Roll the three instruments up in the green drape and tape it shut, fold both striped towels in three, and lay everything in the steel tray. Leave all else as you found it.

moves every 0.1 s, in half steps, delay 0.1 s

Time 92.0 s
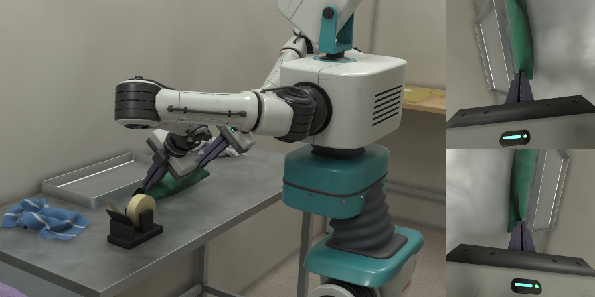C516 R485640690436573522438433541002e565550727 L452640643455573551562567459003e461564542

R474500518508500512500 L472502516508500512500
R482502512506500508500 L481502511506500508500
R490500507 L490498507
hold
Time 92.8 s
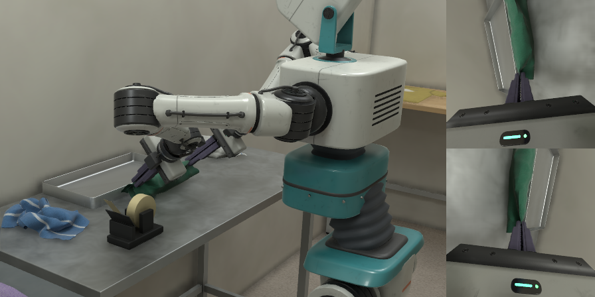C516 R478640695430566526444426537002e563555727 L446640648449566555556574463003e460567544

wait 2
R503504498 L503506498
R507510495499500498500 L507510495
R513514491 L512512492499500498500
R516514489499500498500 L516514489
R520512486499500498500 L521514485498500497500
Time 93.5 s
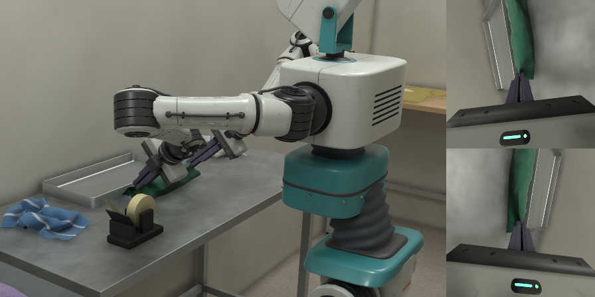C516 R479642694430567526444426538002e563556727 L447642647449567555556574462003e460568544

R521510485498500497500 L521510485
R523506487 L521506485499500498500
R521504485499500498500 L521504485499500498500e501496494
R520504486499500498500 L520504486498500497500
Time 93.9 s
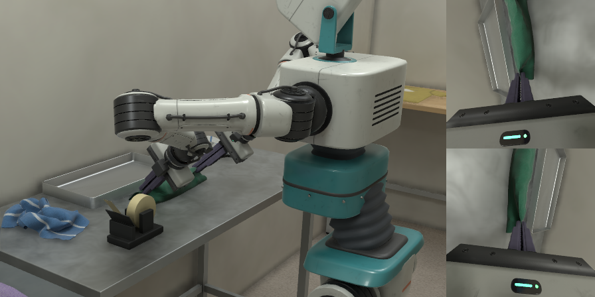C516 R484645691431568525442428539002e563558728 L452645644450568554557572462003e461570542

R518504488499500498500 L518504488
R515502490499500498500 L515502490499500498500
R512502492499500498500e499494498 L512502492
hold
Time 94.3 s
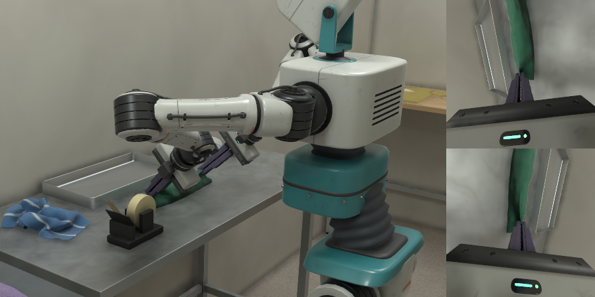C516 R488645688432569524442429539002e563558728 L456645641452569553559571461003e461570541

hold
hold
hold
hold
